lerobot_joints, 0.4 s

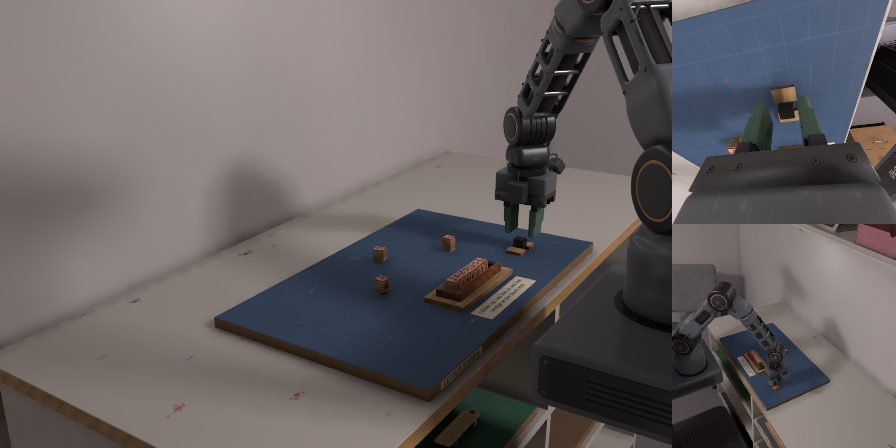R joints 39 33 112 0 36 50, 391 -269 60, 0 0 -100, -100 -1 0, 34. Torso joints 493. Base. Camera -130 997 546, 57 -75 -33, -81 -59 -3
{"j1.pos": 39.1, "j2.pos": 32.7, "j3.pos": 111.5, "j4.pos": 0.2, "j5.pos": 35.6, "j6.pos": 50.3, "grip.pos": 36, "t1.pos": 492.7, "forward.pos": 0.0, "left.pos": 0.0, "turn_left.pos": 0.0}

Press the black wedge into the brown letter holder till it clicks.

{"j1.pos": 39.3, "j2.pos": 35.1, "j3.pos": 111.6, "j4.pos": 0.2, "j5.pos": 33.2, "j6.pos": 50.1, "grip.pos": 36, "t1.pos": 492.7, "forward.pos": 0.1, "left.pos": 0.0, "turn_left.pos": 0.0}
